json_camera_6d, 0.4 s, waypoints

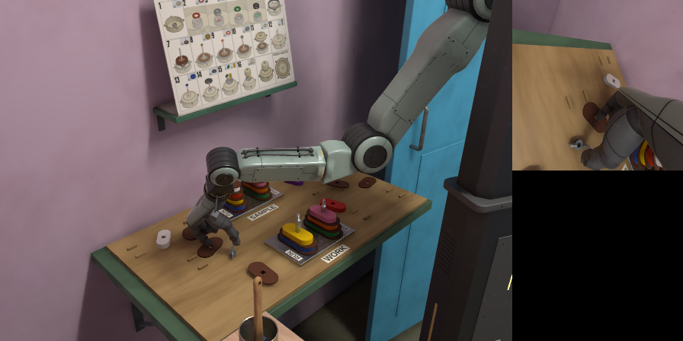R -93 183 1236, 41 73 55, -86 10 50, 45, tips 20 11 149, 20 97 150, 7 52 89, -13 48 80. Base. Camera 777, -2 -89 -46
{"arm": {"position": [-0.093, 0.183, 1.236], "rotation": [-0.309, 0.680, -0.665, -0.860, 0.099, 0.501], "gripper": 0.045, "thumb": [0.020, 0.011, 0.149], "index": [0.020, 0.097, 0.150], "middle": [0.007, 0.052, 0.089], "ring": [-0.013, 0.048, 0.080]}, "base": [0.000, 0.000, 0.000]}

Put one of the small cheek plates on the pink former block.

{"arm": {"position": [-0.104, 0.180, 1.242], "rotation": [-0.309, 0.680, -0.665, -0.858, 0.101, 0.503], "gripper": 0.050, "thumb": [0.020, 0.010, 0.149], "index": [0.019, 0.107, 0.150], "middle": [0.007, 0.052, 0.090], "ring": [-0.013, 0.048, 0.080]}, "base": [0.000, 0.000, 0.000]}
